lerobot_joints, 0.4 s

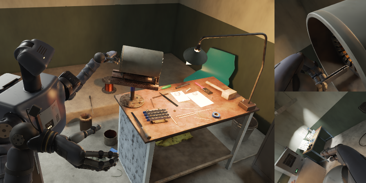R joints 62 44 -1 128 52 -92 116, 510 -252 644, 65 76 -10, 75 -65 -10, 96, tips 15 -12 123, 21 106 124, 4 106 125, -13 107 122, -28 104 102. L joints -33 34 89 114 18 -71 34, 117 798 358, 19 54 -82, 2 -84 -55, 3, tips 15 -38 124, 22 -57 125, 4 -55 125, -13 -52 122, -27 -53 110. Torso joints 728. Base. Camera 722 -706 1135, -23 81 -54, 94 32 7
{"right_j1.pos": 61.7, "right_j2.pos": 43.8, "right_j3.pos": -0.8, "right_j4.pos": 127.6, "right_j5.pos": 51.5, "right_j6.pos": -92.1, "right_j7.pos": 116.3, "right_grip.pos": 100, "right_thumb_x.pos": 14.9, "right_thumb_y.pos": -12.0, "right_thumb_z.pos": 123.1, "right_index_x.pos": 21.1, "right_index_y.pos": 105.6, "right_index_z.pos": 124.2, "right_middle_x.pos": 3.9, "right_middle_y.pos": 106.3, "right_middle_z.pos": 125.3, "right_ring_x.pos": -12.6, "right_ring_y.pos": 106.7, "right_ring_z.pos": 121.6, "right_little_x.pos": -28.2, "right_little_y.pos": 104.4, "right_little_z.pos": 102.2, "left_j1.pos": -32.7, "left_j2.pos": 33.8, "left_j3.pos": 89.4, "left_j4.pos": 114.3, "left_j5.pos": 17.6, "left_j6.pos": -70.7, "left_j7.pos": 34.5, "left_grip.pos": 3, "left_thumb_x.pos": 15.0, "left_thumb_y.pos": -37.8, "left_thumb_z.pos": 124.1, "left_index_x.pos": 21.5, "left_index_y.pos": -56.6, "left_index_z.pos": 125.0, "left_middle_x.pos": 4.1, "left_middle_y.pos": -55.3, "left_middle_z.pos": 125.4, "left_ring_x.pos": -12.9, "left_ring_y.pos": -51.9, "left_ring_z.pos": 121.8, "left_little_x.pos": -27.1, "left_little_y.pos": -53.3, "left_little_z.pos": 109.5, "t1.pos": 728.3, "forward.pos": 0.0, "left.pos": 0.0, "turn_left.pos": 0.0}

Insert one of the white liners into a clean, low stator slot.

{"right_j1.pos": 61.7, "right_j2.pos": 43.8, "right_j3.pos": -0.8, "right_j4.pos": 127.5, "right_j5.pos": 51.5, "right_j6.pos": -92.1, "right_j7.pos": 116.3, "right_grip.pos": 100, "right_thumb_x.pos": 14.9, "right_thumb_y.pos": -12.0, "right_thumb_z.pos": 123.1, "right_index_x.pos": 21.1, "right_index_y.pos": 105.6, "right_index_z.pos": 124.3, "right_middle_x.pos": 3.9, "right_middle_y.pos": 106.3, "right_middle_z.pos": 125.3, "right_ring_x.pos": -12.6, "right_ring_y.pos": 106.7, "right_ring_z.pos": 121.6, "right_little_x.pos": -28.2, "right_little_y.pos": 104.3, "right_little_z.pos": 102.2, "left_j1.pos": -31.8, "left_j2.pos": 34.8, "left_j3.pos": 87.7, "left_j4.pos": 113.6, "left_j5.pos": 16.2, "left_j6.pos": -70.7, "left_j7.pos": 35.3, "left_grip.pos": 0, "left_thumb_x.pos": 17.8, "left_thumb_y.pos": -49.1, "left_thumb_z.pos": 120.3, "left_index_x.pos": 20.2, "left_index_y.pos": -49.4, "left_index_z.pos": 122.9, "left_middle_x.pos": 4.2, "left_middle_y.pos": -54.1, "left_middle_z.pos": 124.9, "left_ring_x.pos": -12.1, "left_ring_y.pos": -50.4, "left_ring_z.pos": 120.8, "left_little_x.pos": -27.4, "left_little_y.pos": -53.5, "left_little_z.pos": 109.5, "t1.pos": 728.3, "forward.pos": 0.0, "left.pos": 0.0, "turn_left.pos": 0.0}
